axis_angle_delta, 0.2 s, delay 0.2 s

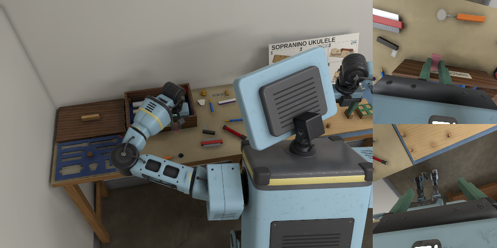R 322 -174 272, 0 0 -100, 0 -100 0, 110. L 440 401 75, 0 0 -100, -8 100 0, 19. Base. Camera -424 351 1183, 62 0 -79, -3 -100 -3

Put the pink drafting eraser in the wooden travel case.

right position: 0.0 0.0 0.0
left position: 4.3 2.0 4.3; rotation: 0.01 0.01 -1.00 30.3; gripper: 1.5
base: 0.0 0.0 0.0
